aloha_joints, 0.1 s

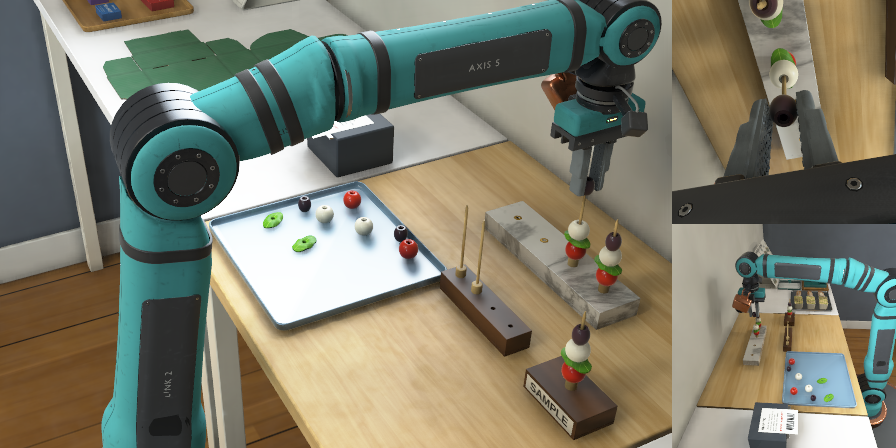R joints 5 3 86 0 92 -95, 681 -57 167, 0 0 -100, -100 0 0, 20. Camera -93 -864 834, 37 74 -57, 90 -44 0
[0.090, 0.047, 1.495, -0.003, 1.599, -1.662, 0.18]

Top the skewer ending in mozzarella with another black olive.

[0.089, 0.042, 1.533, -0.004, 1.562, -1.661, 0.16]
